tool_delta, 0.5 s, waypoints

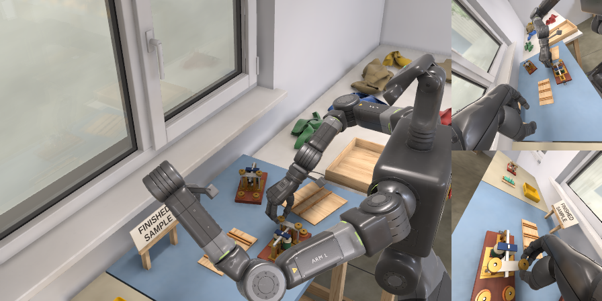R 140 1069 1238, 0 100 0, -90 0 -44, 14, tips 12 31 124, 23 62 125, 5 58 124, -10 43 55, -22 42 50. L -115 823 955, 0 100 1, -25 1 -97, 17, tips 15 -24 124, 15 -69 126, 7 -43 74, -10 -40 66, -21 -40 59. Base. Camera 1167, -2 54 84, 100 4 0

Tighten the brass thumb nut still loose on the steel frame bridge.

R503500500500500500512t501493500i500506500m500508501r500499502l500499502 L500500500500500500501t500500500i500500500m500500499r500500500l500500500 B500500500
